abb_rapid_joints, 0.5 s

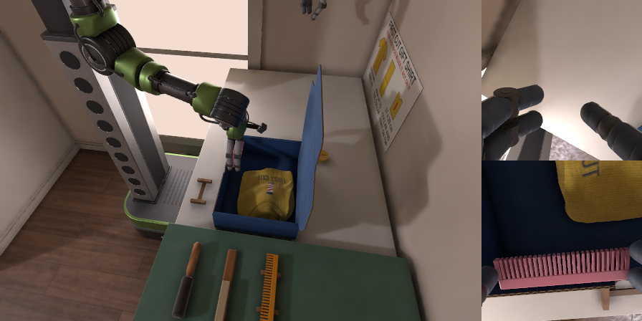R joints 17 -1 86 38 -96 73, 435 -257 101, 0 -1 -100, 1 -100 1, 105, tips 0 -61 146, 12 62 147, -12 61 147. L joints 8 27 87 38 -101 127, 614 224 332, -14 -2 -99, 50 -87 -5, 30, tips 0 24 146, 12 -23 147, -12 -22 146. Torso joints 829. Base. Camera 551 -815 730, -12 64 -76, 99 17 -2
T_ROB_R: MoveAbsJ [16.7,-1.1,85.8,37.9,-96.5,73.3], vmax, fine, tool0;
T_ROB_R: g_MoveTo 105.4;
T_ROB_R: Set_thumb [0.0,-61.0,146.0];
T_ROB_R: Set_index [11.5,61.7,147.1];
T_ROB_R: Set_middle [-11.5,61.3,146.7];
T_ROB_L: MoveAbsJ [7.5,26.9,87.0,37.7,-101.2,126.9], vmax, fine, tool0;
T_ROB_L: g_MoveTo 29.5;
T_ROB_L: Set_thumb [0.0,24.0,145.6];
T_ROB_L: Set_index [11.5,-22.8,146.5];
T_ROB_L: Set_middle [-11.5,-22.5,146.4];
Set_torso [828.9];
Set_base [0.0,0.0,0.0];

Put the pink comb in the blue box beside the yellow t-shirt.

T_ROB_R: MoveAbsJ [17.4,-0.5,84.3,37.6,-96.1,72.2], vmax, fine, tool0;
T_ROB_R: g_MoveTo 90.8;
T_ROB_R: Set_thumb [0.0,-55.5,147.0];
T_ROB_R: Set_index [11.5,58.4,147.5];
T_ROB_R: Set_middle [-11.5,56.4,147.7];
T_ROB_L: g_MoveTo 29.8;
T_ROB_L: Set_thumb [0.0,23.8,145.3];
T_ROB_L: Set_index [11.5,-23.3,146.3];
T_ROB_L: Set_middle [-11.5,-22.7,146.1];
Set_base [-0.1,0.0,0.0];
